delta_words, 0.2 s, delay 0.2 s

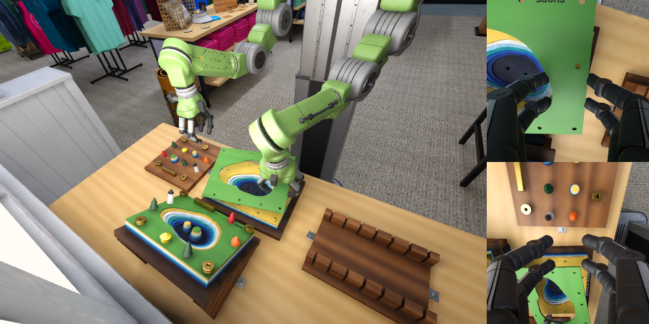R -194 449 590, 0 100 0, 49 0 87, 36, tips 18 -26 147, 18 26 147, -18 26 147, -18 -26 146. L 59 517 398, 11 97 21, 94 -4 -34, 43, tips 18 29 146, 18 -30 146, -18 -30 146, -18 29 146. Base. Camera 622, -7 71 70, 100 10 0

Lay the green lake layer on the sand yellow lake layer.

R right 0 close 1t500500500i500500500m500500500r500500500 L left 1 down 2 near 10 tipnear 8 cw 7 tipleft 5 close 15t500476492i500533488m500534488r500467488 B500500500
